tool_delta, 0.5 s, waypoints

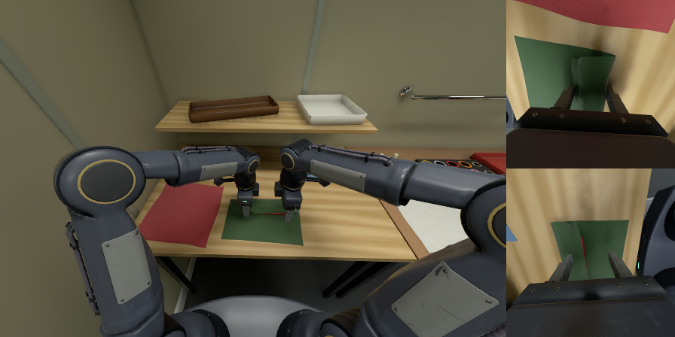R 109 476 328, 0 100 0, -2 0 -100, 68. L -25 534 378, 0 100 0, 2 0 100, 57. Base. Head 0 42. Camera 549, 0 67 74, 100 0 0

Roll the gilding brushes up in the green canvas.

R506538504500500500496 L500500501500500500495 E500500
